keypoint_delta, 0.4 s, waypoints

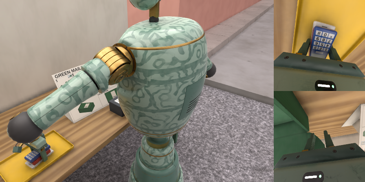R 60 647 1303, -52 75 41, -61 1 -79, 30. L -474 748 640, -1 100 0, -87 -1 50, 57. Base. Camera 764, -1 53 85, 100 2 0

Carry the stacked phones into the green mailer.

R500500500 L502396498507499496491500506
